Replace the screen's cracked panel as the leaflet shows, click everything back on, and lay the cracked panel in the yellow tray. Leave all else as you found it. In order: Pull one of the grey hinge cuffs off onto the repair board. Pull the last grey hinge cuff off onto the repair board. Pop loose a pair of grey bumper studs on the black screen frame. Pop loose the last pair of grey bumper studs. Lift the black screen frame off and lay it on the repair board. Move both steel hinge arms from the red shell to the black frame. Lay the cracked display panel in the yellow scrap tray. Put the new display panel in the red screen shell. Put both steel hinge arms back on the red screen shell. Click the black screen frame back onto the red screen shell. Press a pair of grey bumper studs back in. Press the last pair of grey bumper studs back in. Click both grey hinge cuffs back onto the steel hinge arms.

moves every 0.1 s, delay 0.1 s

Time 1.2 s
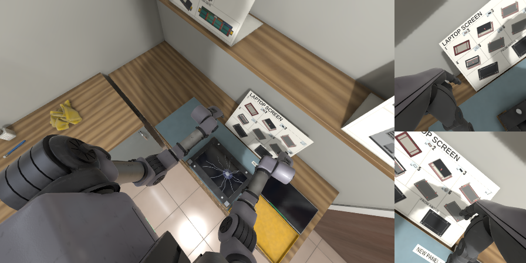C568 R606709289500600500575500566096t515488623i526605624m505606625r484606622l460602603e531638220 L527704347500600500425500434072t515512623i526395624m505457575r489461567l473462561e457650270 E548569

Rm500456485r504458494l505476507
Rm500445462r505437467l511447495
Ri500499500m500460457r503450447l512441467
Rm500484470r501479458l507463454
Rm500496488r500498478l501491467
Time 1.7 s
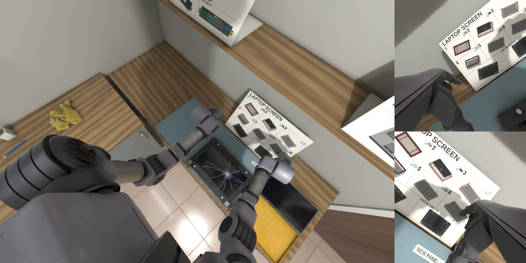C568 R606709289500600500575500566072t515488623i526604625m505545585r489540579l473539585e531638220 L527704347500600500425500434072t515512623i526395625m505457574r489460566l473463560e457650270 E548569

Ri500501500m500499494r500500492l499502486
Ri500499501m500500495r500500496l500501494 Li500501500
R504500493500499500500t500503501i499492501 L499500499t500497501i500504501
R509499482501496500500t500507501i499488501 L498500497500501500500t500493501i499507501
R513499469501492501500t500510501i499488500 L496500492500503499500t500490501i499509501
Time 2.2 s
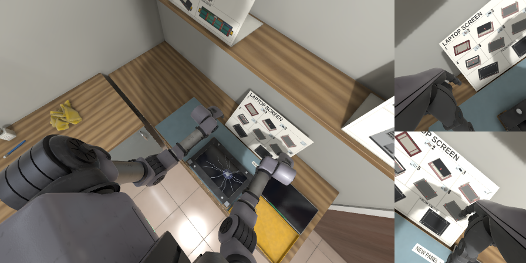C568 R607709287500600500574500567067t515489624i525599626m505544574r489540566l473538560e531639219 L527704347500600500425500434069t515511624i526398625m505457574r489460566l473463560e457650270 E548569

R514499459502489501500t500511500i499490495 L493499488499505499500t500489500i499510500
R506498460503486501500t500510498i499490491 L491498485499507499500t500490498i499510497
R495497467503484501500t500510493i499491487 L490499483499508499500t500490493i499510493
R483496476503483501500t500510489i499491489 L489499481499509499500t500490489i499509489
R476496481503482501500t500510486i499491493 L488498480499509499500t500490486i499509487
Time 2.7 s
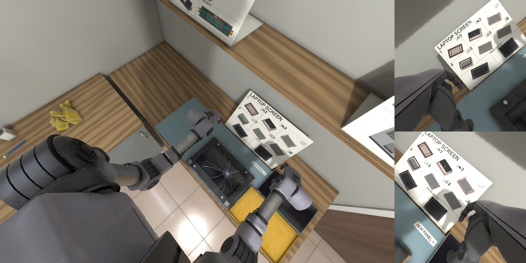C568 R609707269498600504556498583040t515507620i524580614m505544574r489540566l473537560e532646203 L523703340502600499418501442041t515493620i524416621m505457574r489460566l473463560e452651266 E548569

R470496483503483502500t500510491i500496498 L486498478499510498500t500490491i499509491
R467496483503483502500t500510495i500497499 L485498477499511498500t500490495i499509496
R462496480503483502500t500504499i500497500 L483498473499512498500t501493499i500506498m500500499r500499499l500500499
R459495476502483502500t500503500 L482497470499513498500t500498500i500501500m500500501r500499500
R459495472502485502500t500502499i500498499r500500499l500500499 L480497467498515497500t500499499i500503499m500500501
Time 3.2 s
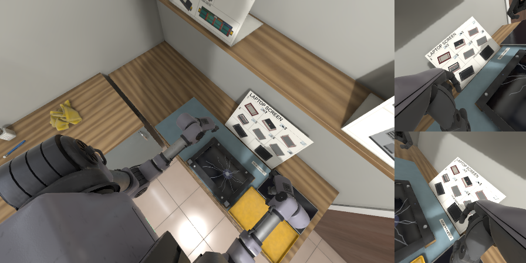C568 R592705260495600509529493596023t515520609i523572610m505544574r489540566l473537560e524650189 L515702327505600497409503459020t516478609i523429609m505457574r489460566l473462559e441652259 E548569

R459494468502487502500t501508498i500493497m500500497r500500497l500500498 L479497466498516497500t500491497i499510496m500500498r500500498l500500498
R460495465502490502500t500501500i500499500m500500501r500501500l500500499 L479498465498516498500t500501500i500501500m500499500r500501500l500500501
R463495462501492501500t500502500i500497500m500499500r500501500 L480497465498515498500t500502501m500500501l500500501
R464495459501494501500t499497501i500503502m500500502r500500501l500500501 L479497465498516497500m500500501
R466494460501496502500 L479498466498515497500i500498501
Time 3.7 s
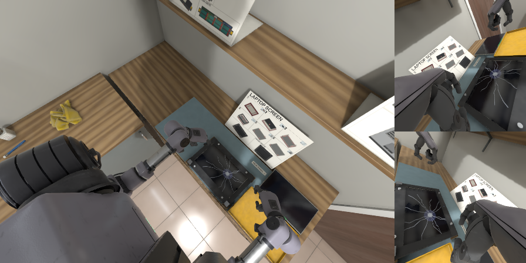C568 R571701242492599510509490599016t516525608i523568609m505543574r489541565l473537559e510651170 L505700309508600493401507486019t516477608i523431609m505456574r489460566l473463559e426650251 E548569

R471495463 L481498470498514498500
R478496471t500499500 L486498476498511498500
R486498482 L492498486499507499500
R495499493 L496500494499503500500
hold
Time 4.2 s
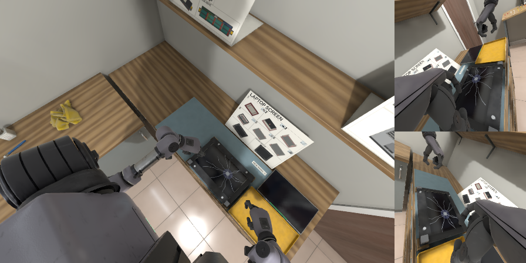C568 R559699227491599511507490599019t515523608i523570610m505544575r489540566l473538559e500647151 L497699297509599490401510505020t516478609i523430610m505456574r489460566l473462560e415647247 E548569

hold
hold
B503504500
B511514499
B519524499
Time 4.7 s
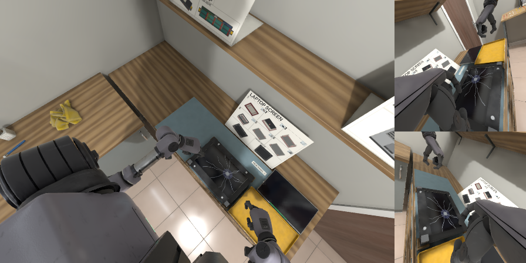C569 R559699227490599511507490599020t515523608i523570610m505544575r489540566l473538559e500646150 L497699296509599489401510505020t516478609i523430610m505456574r489460566l473462560e415647246 E548569

B522527499
B517521499
hold
hold
hold
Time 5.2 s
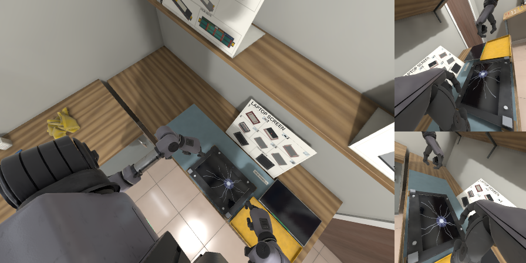C568 R559699228490599511507490599020t515523608i523570610m505544575r489540566l473538559e500647151 L497699297509599489401510506020t516478609i523430610m505456574r489460566l473462560e415647247 E548569

hold
hold
hold
R500501500 L500501500
R500506500e500506500 L500506500e500506500
R500514500e500515500 L500514500e500515500
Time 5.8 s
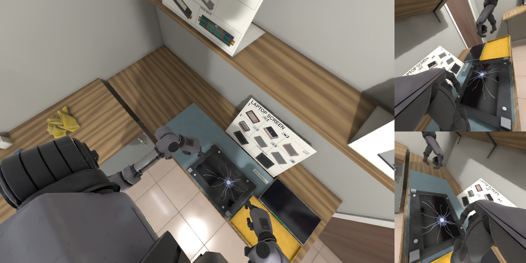C568 R559699227490599511507490599020t515523608i523570610m505544575r489540566l473538559e500647151 L497699297509599489401510505020t516478609i523430610m505456574r489460566l473462560e415647247 E548569

R500522500e500521500 L500522500e500521500
R500527500e500522501 L500527500e501522500
R500526500e500521501 L500526500e501521500
R500521500e500521500 L500521500e500521500
R500521500e500522500 L500521500e500522500
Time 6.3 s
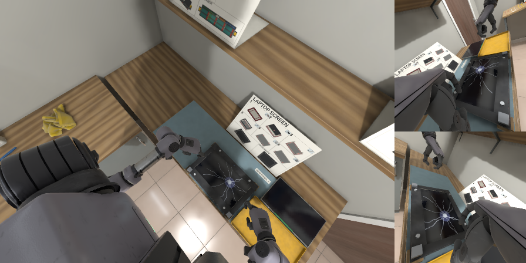C568 R559701227490599511507490599020t515523608i523570610m505544575r489540566l473538559e500647151 L497701297509599489401510505020t516478609i523430610m505456574r489460566l473462560e415647247 E548569

R500521500e500522500 L500521500e500522500
R500520500e500521500 L500520500e500521500
R500515500e500520499 L500515500e499520500
R500509500e500515499 L500509500e499515500
hold
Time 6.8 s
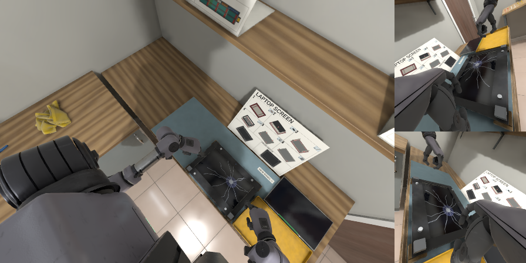C568 R559700228490599511507490599020t515523608i523570610m505544575r489540566l473538559e500647151 L497700297509599489401510505020t516478609i523430610m505456574r489460566l473462560e415647247 E548569

hold
hold
hold
hold
E487499
E460496
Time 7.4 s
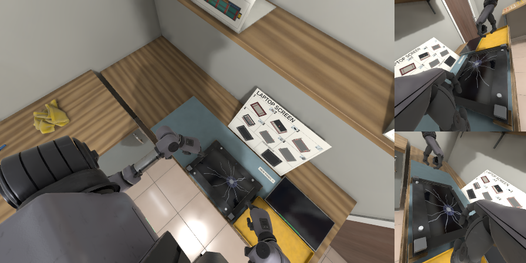C568 R559699227490599511507490599020t515523608i523570610m505544575r489540566l473538559e500647151 L497699297509599489401510505020t516478609i523430610m505456574r489460566l473462560e415647247 E548569

E425493
E394490
E374488
E370488
E383489
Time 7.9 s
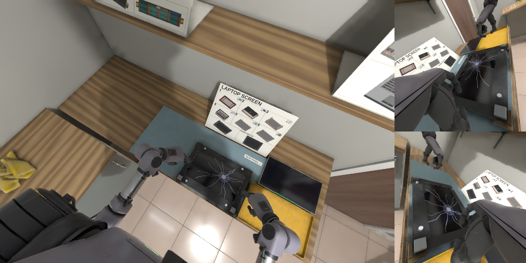C566 R559700249487599506469490595020t515523608i523570610m505544575r489540566l473538559e533647156 L476700290512599494406510468020t516478609i523430610m505456574r489460566l473462560e417647213 E526567

E412492
E447495
hold
hold
hold
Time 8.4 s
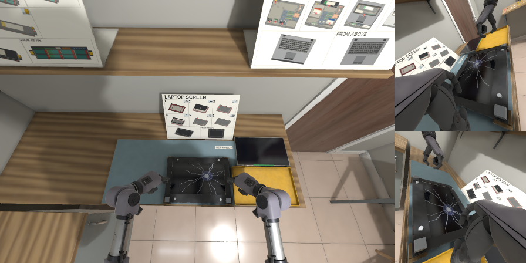C564 R548700272486599500431490572020t515523608i523570610m505544575r489540566l473538559e564648177 L455700273514599500429510430020t516478609i523430610m505456574r489460566l473462560e436648179 E501564

hold
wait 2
R499502497500499500500 L507502498501501499500
R497505494500497500500 L515504496502504497500
R497507492501493499500 L521506494503508494500
R496508492501490499500 L521506493504511491500
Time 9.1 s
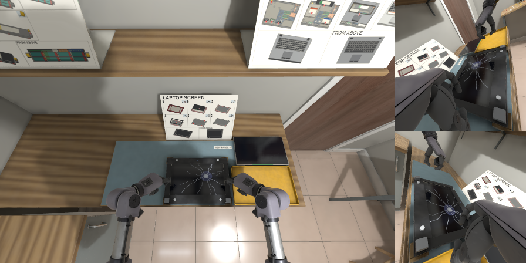C564 R547701272486599500429490570020t515523608i523570610m505544575r489540566l473538559e565647177 L458701272516599501428512432020t516478609i523430610m505456574r489460566l473462560e439648178 E500564

R495508492501489499500 L520506494506512490500
R496508491501489499500 L521507494506513489500
R496507491501489499500 L522507494506513489500
R496508491501488498500 L522507494506513489500
R496508492501488498500 L521507494505513490500
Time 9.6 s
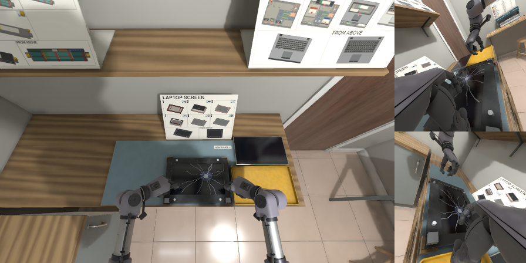C564 R545705267488599500417490555020t515523608i523570610m505544575r489540566l473538559e564648177 L470704269533594505419531450020t516478609i523430610m505456574r489460566l473462560e438648179 E500564

R496507492501489499500 L521507494505513490500
R496507492501489499500 L523507494506514489500
R496508491501489499500 L522507494506513489500
R495508491501488499500 L521507494505513489500
R496508492501489499500 L521507494505513490500
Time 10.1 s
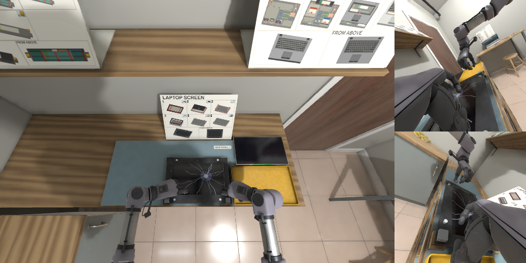C564 R543709262491600500407492536020t515523608i523570610m505544575r489540566l473538559e562648179 L482708266551586504417550475020t516478609i523430610m505456574r489460566l473462560e439650186 E500564

R497508492501490499500 L522507495505512491500
R497510492501490499500 L522507495505511491500
R498510494 L523506494503507494500
R498511496500498499500 L522506494
R499512497 L524506494
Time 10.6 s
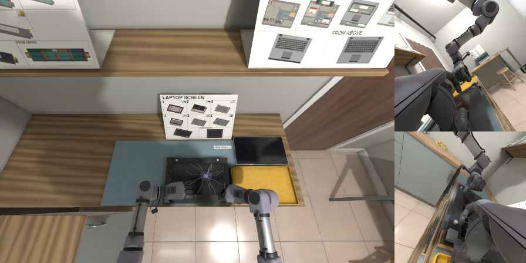C564 R541714259492600500402493520020t515523608i523570610m505544575r489540566l473538559e559649180 L494711263564577500423564495020t516478609i523430610m505456574r489460566l473462560e445652194 E500564

R499512499 L522507495
R500509501 L516507497
R500506500 L509507497
L505507497
hold
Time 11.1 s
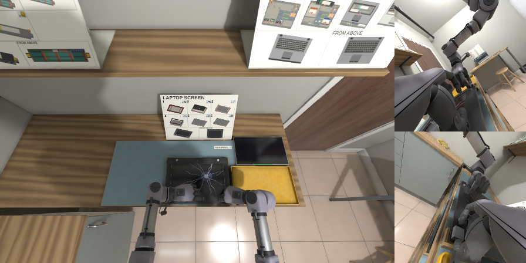C564 R540719258493600500402493519020t515523608i523570610m505544575r489540566l473538559e559649181 L503714261564577500423564495019t515477608i523430610m505456574r489460566l473462560e454652194 E500564

L504506498
hold
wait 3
R503500499 Lt501502501
hold
R503499499
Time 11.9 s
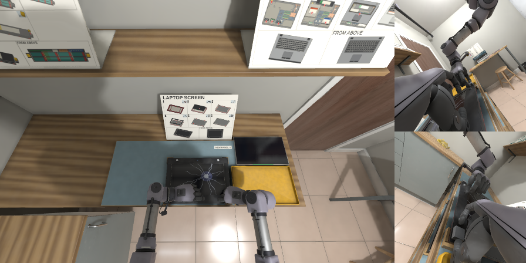C564 R540719258493600500402493519020t515523608i523570610m505544575r489540566l473538559e559649181 L503714261562578500422562495019t515477608i523430610m505456574r489460566l473462560e455651193 E500564

hold
hold
Rt500502500i500498500
Rt500505500i499495500
Lt501502501
Ri499495500
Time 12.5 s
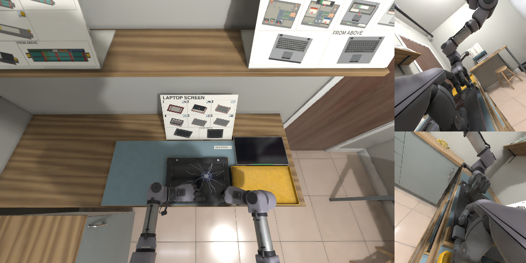C564 R541719258493600500402493519016t515525608i523568610m505544575r489540566l473538559e559649180 L503714261562578500422562495019t515477608i523430610m505456574r489460566l473462560e455651193 E500564

Rt500499500i499495500
Rt500496500i499495500
Rt500498500i500499500 Lt500502500
Rt501509497i499491495m500500498r500500499l500500499
Rt503520492i499483489m500500497r500500497l500500497
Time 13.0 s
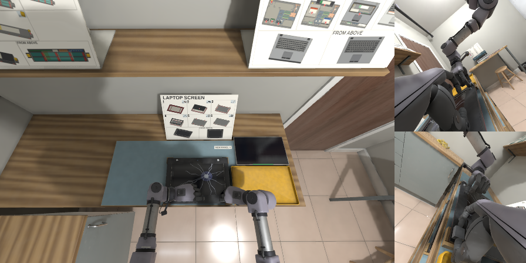C564 R541719258493600500402493519014t515524608i522562610m505544575r489540566l473538559e559649180 L503714261562578500422562496019t516477609i523430610m505456574r489460566l473462560e455651193 E500564

Rt503527487i498477483m500500497 Lt500503501
Rt503521491i499480487m500500497r500500497l500500497 Lt501503501
R501498500t503516493i499484490m500500497r500500497l500500498
R501496500t502511496i499488493m500500497l500500498
R501495500t502511495m500500497r500500497l500500498
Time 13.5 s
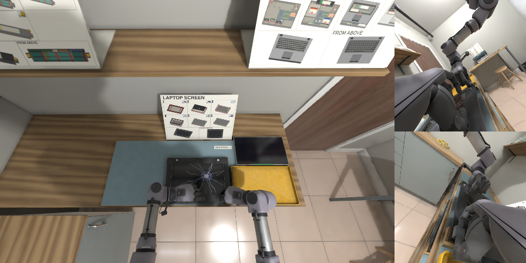C564 R541719258493600500402493519010t515528608i522561610m505544570r489540561l473538555e559649180 L503714261562578500422562495019t515477608i523430610m505456574r489460566l473462560e455651193 E500564

R501494499m500500497l500501498
R501493499t501510496i499489494m500500497r500501497l500501498
R501492499m500500497l500501498
R502494499t502510496m500500497r500501498
hold
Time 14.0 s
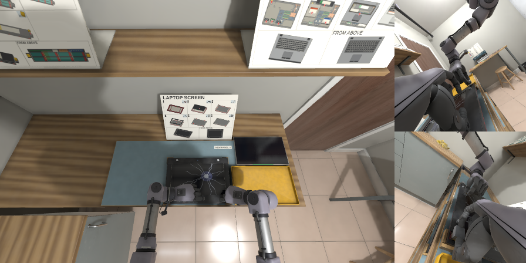C564 R541716258493600500402493519010t515528608i522561609m505544565r488541557l473539552e559649179 L503714261562578500422562496020t516478608i523430610m505456574r489460566l473462560e455651193 E500564

R501500499m500501498r500501499l500501499
hold
R500499500 L502506497
R495496500500500502500 L496503497499500499500
R489494500500499505500 L488500497499499502500t500503501
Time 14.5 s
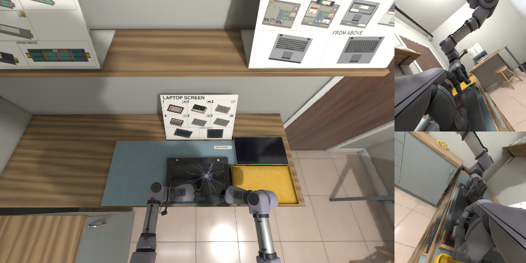C564 R541715258493600500402493519010t515528608i522561609m505545562r488542556l472540551e559649179 L503714261562578500422562496020t516478608i523430610m505456574r489460566l473462560e455651193 E500564

R480496500501498511500 L478498496498498508500
R473499501501497516500 L470498497498497514500t500502500
R472500502501496518500t502512495i499488493r500501500l500501500 L469498499499496517500t500499499
R473501502502496518500t502515493i499486491 L470499499499496517500t500498499
R472502502502496518500t503517492i499484489 L470499498498496518500
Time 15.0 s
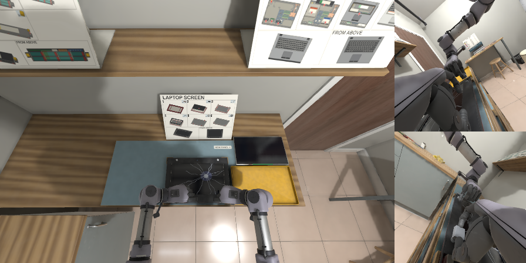C564 R529713258473596501405473515010t515528608i522561609m505545562r488542556l472540551e558649182 L491713260547588501412547491022t516480609i523430610m505456574r489460566l473462560e451650187 E500564

R471502502501496519500t503520491i498481488 L469499498498496518500
R471501502501496519500t503519491i498482488 L469499498499496519500t500499500
R472501502502497518500t503520491 L469500499499497518500
R471502501501497514500t503519491 L470500498499497514500
R470501502501498510500t503520491 L470501499499498510500
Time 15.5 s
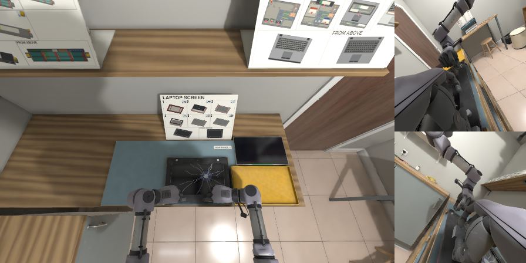C564 R513713259443582501418443508010t515528608i522561609m505545562r488543556l472541551e557651189 L473713259516599501403516483020t516478608i523430610m505456574r489460566l473462560e452649181 E500564

R471502502t503516493i499485491r500500499l500500499 L473508498
R476504501500500502500t502511495i499489494m500501499 L480514499500500502500
R484506501t502510495 L490515499
R492507501m500500501 L497512500
R498507500t502512495i499488493l500500501 L501507500
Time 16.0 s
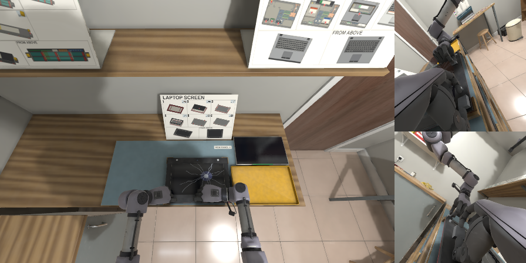C564 R500714260435576500424435506011t515528608i522561609m505546561r488543555l472541550e549652194 L461718258507600500402507482020t516478608i523430610m505456574r489460566l473462560e443649181 E500564

Rt502514494i499485491r500500501
Rt502516493i499482489
Rt502519491i498480487
Rt503521489i498478485
Rt503524488i498476483
hold
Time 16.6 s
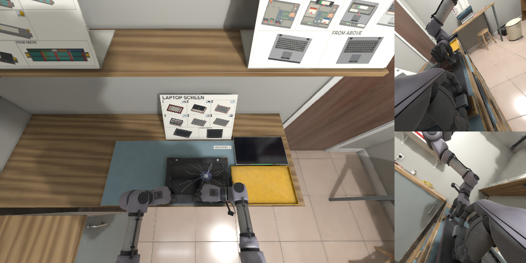C564 R500715260437578501422437506010t515529608i522562609m505545563r488543556l472541551e548652194 L462719258507600500402507482020t516478608i523430610m505456574r489460566l473462560e443649181 E500564

hold
hold
L498499500
hold
hold
hold
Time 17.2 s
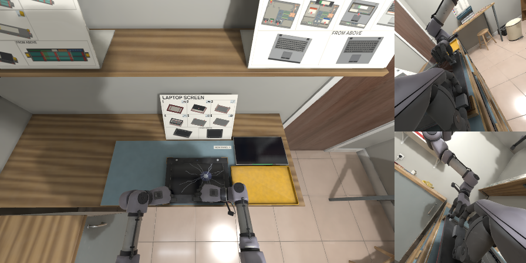C564 R500715260437578501422437506010t515529608i522562610m505545563r488543556l472541551e548652193 L462719258507600500402507482020t516478608i523430610m505456574r489460566l473462560e443649181 E500564

Lt500497500i500504500
Lt500496500i500505500
Lt500496500i500505500
Li500505500
Lt500498500i500505500
Lt500498500i500505500
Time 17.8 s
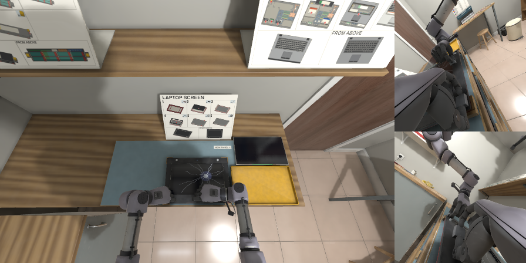C564 R500715260437578501422437506010t515529608i522562610m505545563r488543556l472541551e548652193 L462719258507600500402507482012t516473608i522436610m505456574r489460566l473462560e443649181 E500564

Lt500497499i500505498
Lt501487494i499514491m500500497r500499498l500500498
Lt503477489i499521485r500500497
Lt503475487i498523483m500500497r500500497l500500497
Lt504473486i498525482m500500497r500500497
L499497500m500500497r500500497l500500498
L499495500m500500497r500500497l500500498
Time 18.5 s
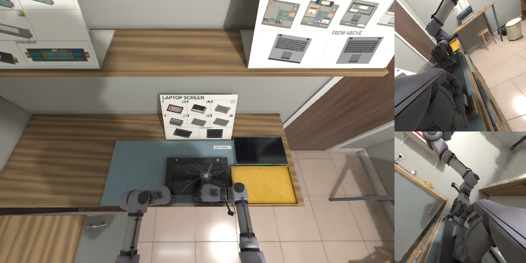C564 R500715260437578501422437506010t515529608i522562610m505545563r488543556l472541551e548652193 L462719258507600500402507482009t515472608i522439609m505456570r489460562l473462556e443649181 E500564

L499495500t505473485m500500497r500499497l500500498
L499493500
L499492500m500500497r500499498l500499498
L499493500
Lm500499497r500499498l500499498
